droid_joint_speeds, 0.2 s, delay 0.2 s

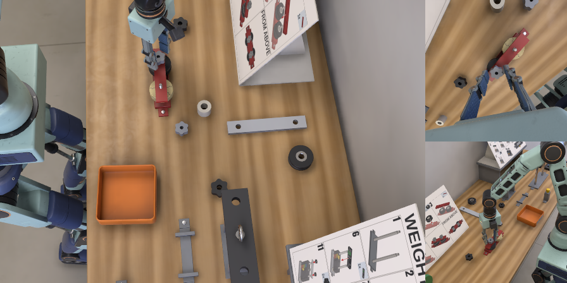R joints -8 16 16 126 -8 38 65, 375 141 74, 1 -1 -100, -58 -81 0, 43. Torso joints 375. Base. Camera 426 -569 1183, 5 39 -92, 100 -10 1

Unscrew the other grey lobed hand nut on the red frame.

[-0.36, 0.00, -0.39, -0.02, 0.17, 0.01, 1.76, 0.69, 0.000, 0.000, 0.000, 0.00]
